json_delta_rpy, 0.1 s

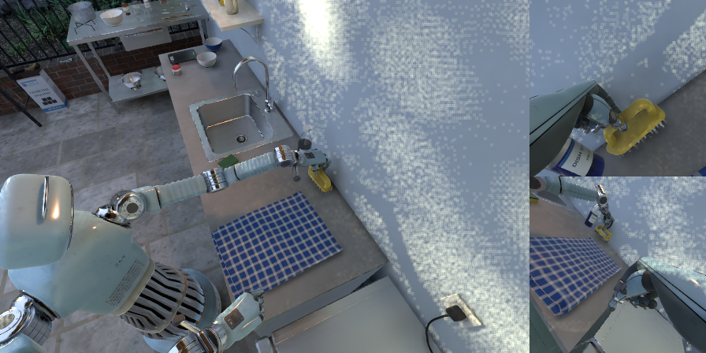R 537 85 1088, 1 0 -100, 42 91 0, 9, tips 17 66 127, 17 112 127, 6 69 82, -9 63 72, -21 61 62. L 594 713 1014, 9 9 -99, -72 -69 -12, 0, tips 18 -72 128, 16 -107 127, 6 -64 81, -9 -63 58, -21 -63 51. Camera 647 8 1885, -25 54 -80, 92 38 -3

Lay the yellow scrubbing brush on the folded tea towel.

{"right": {"grip": 0.07}, "left": {"position": {"x": -1.1, "y": -12.9, "z": 10.5}, "rotation": {"roll": 0.0, "pitch": 0.0, "yaw": -0.2}, "ring": {"ring_x": -0.8, "ring_y": -1.1, "ring_z": -0.9}}}
